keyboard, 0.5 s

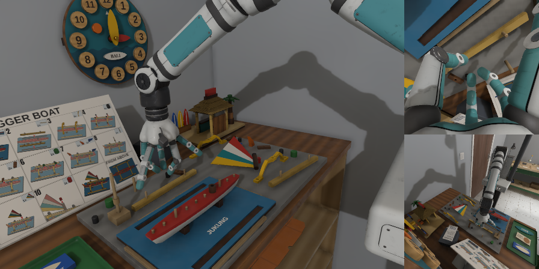R -128 345 679, 1 100 0, -77 0 64, 24, tips 0 -23 144, 112 -37 130, 11 15 144, -11 15 144, -112 -36 130. Base. Camera 432, -2 35 94, 100 6 0

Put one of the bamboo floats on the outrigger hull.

> f18 z7 thumb 0 2 0 index 0 1 0 ring 0 0 -1 little -1 0 0
